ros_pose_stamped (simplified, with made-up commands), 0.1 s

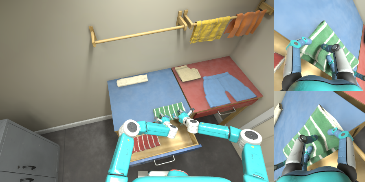R 580 -122 812, 73 19 -66, -64 -15 -75, 99, tips 0 -15 123, 37 0 123, 0 98 106, -37 0 124. L 548 17 812, 73 18 -66, 64 15 75, 102, tips 0 15 123, 35 0 123, 0 -101 104, -37 0 123. Base. Camera 91 150 1868, 56 4 -83, 1 -100 -5
right_pose: {position: {x: 0.5803, y: -0.1224, z: 0.8119}, orientation: {x: -0.715, y: 0.562, z: -0.250, w: 0.331}}
right_gripper: {position: 0.0993}
right_thumb: {thumb_x: 0.0000, thumb_y: -0.0147, thumb_z: 0.1231}
right_index: {index_x: 0.0369, index_y: 0.0000, index_z: 0.1229}
right_middle: {middle_x: 0.0000, middle_y: 0.0979, middle_z: 0.1064}
right_ring: {ring_x: -0.0366, ring_y: 0.0000, ring_z: 0.1235}
left_pose: {position: {x: 0.5476, y: 0.0173, z: 0.8121}, orientation: {x: 0.565, y: 0.715, z: 0.327, w: 0.251}}
left_gripper: {position: 0.1022}
left_thumb: {thumb_x: 0.0000, thumb_y: 0.0149, thumb_z: 0.1233}
left_index: {index_x: 0.0353, index_y: 0.0000, index_z: 0.1226}
left_middle: {middle_x: 0.0000, middle_y: -0.1007, middle_z: 0.1040}
left_ring: {ring_x: -0.0373, ring_y: 0.0000, ring_z: 0.1230}
base: {forward: 0.0000, left: 0.0000, turn_left: 0.000}

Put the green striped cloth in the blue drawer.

right_pose: {position: {x: 0.5685, y: -0.1230, z: 0.8081}, orientation: {x: -0.700, y: 0.551, z: -0.273, w: 0.364}}
right_thumb: {thumb_x: 0.0000, thumb_y: -0.0148, thumb_z: 0.1230}
right_index: {index_x: 0.0362, index_y: 0.0000, index_z: 0.1231}
right_middle: {middle_x: 0.0000, middle_y: 0.0975, middle_z: 0.1067}
right_ring: {ring_x: -0.0367, ring_y: 0.0000, ring_z: 0.1236}
left_pose: {position: {x: 0.5354, y: 0.0176, z: 0.8098}, orientation: {x: 0.551, y: 0.701, z: 0.362, w: 0.272}}
left_thumb: {thumb_x: 0.0000, thumb_y: 0.0150, thumb_z: 0.1233}
left_index: {index_x: 0.0364, index_y: 0.0000, index_z: 0.1235}
left_middle: {middle_x: 0.0000, middle_y: -0.1010, middle_z: 0.1038}
left_ring: {ring_x: -0.0369, ring_y: 0.0000, ring_z: 0.1238}
base: {forward: -0.0001, left: 0.0000, turn_left: 0.000}
